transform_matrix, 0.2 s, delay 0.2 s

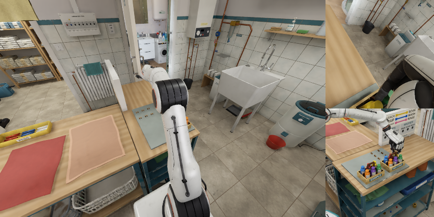R 753 -230 110, -2 -1 -100, 50 -86 0, 7, tips 21 47 176, 22 85 178, 10 64 90, -14 60 80, -31 59 72. Base. Camera 17 117 670, 67 -35 -65, -46 -89 0
matrix: 0.864 0.503 -0.015 0.753 0.503 -0.864 -0.011 -0.230 -0.019 0.002 -1.000 0.110; gripper: 0.007; thumb: 0.021 0.047 0.176; index: 0.022 0.085 0.178; middle: 0.010 0.064 0.090; ring: -0.014 0.060 0.080; little: -0.031 0.059 0.072
base: 0.000 0.000 0.000

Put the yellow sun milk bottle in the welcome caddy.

matrix: 0.865 0.502 -0.015 0.753 0.502 -0.865 -0.011 -0.229 -0.019 0.002 -1.000 0.108; gripper: 0.005; thumb: 0.021 0.046 0.176; index: 0.022 0.086 0.178; middle: 0.010 0.063 0.090; ring: -0.014 0.059 0.080
